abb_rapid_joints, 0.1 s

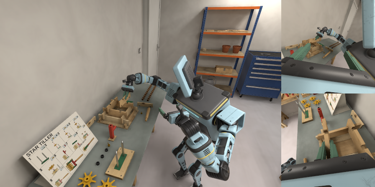R joints -39 88 89 99 -63 66 -32, 509 -485 218, 60 46 -66, 61 -79 0, 12. L joints 100 28 -23 102 -56 72 -26, 454 69 407, -18 -98 -7, -98 19 -3, 110. Torso joints 341. Base. Camera 977 642 927, -43 -76 -48, -87 50 -1
T_ROB_R: MoveAbsJ [-38.6,87.8,88.6,98.8,-63.0,65.9,-31.8], vmax, fine, tool0;
T_ROB_R: g_MoveTo 12.5;
T_ROB_L: MoveAbsJ [100.3,27.7,-23.3,101.9,-55.9,71.8,-26.3], vmax, fine, tool0;
T_ROB_L: g_MoveTo 110.0;
Set_torso [340.6];
Set_base [0.0,0.0,0.0];

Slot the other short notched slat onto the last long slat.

T_ROB_R: MoveAbsJ [-40.2,90.5,85.7,96.8,-60.4,62.4,-36.6], vmax, fine, tool0;
T_ROB_R: g_MoveTo 0.5;
T_ROB_L: MoveAbsJ [100.3,27.7,-23.3,102.1,-55.9,71.8,-26.2], vmax, fine, tool0;
